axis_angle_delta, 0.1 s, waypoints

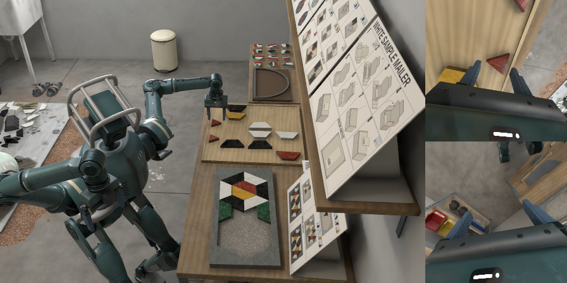R 320 -266 1161, 0 0 -100, 0 100 0, 110. L 45 646 894, -1 1 -100, -85 -52 1, 63. Base. Camera 1140 -766 2130, -49 62 -61, 79 61 -3

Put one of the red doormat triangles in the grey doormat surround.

left position: 0.1 -0.1 -0.5
base: 0.0 0.0 0.0
